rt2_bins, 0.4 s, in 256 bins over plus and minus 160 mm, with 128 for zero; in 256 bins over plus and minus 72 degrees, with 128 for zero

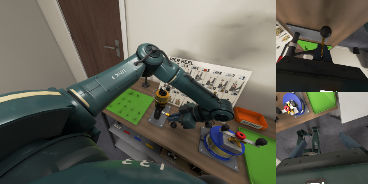R 303 -297 317, 0 0 -100, 0 -100 0, 110. L 423 91 72, -5 67 -74, -100 -8 0, 8. Base. Head 37 40. Camera 97 51 483, 61 46 -64, 60 -80 0

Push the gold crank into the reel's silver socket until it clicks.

0 128 128 128 128 128 128 0 128 132 128 128 128 128 254 128 128 128 128 128
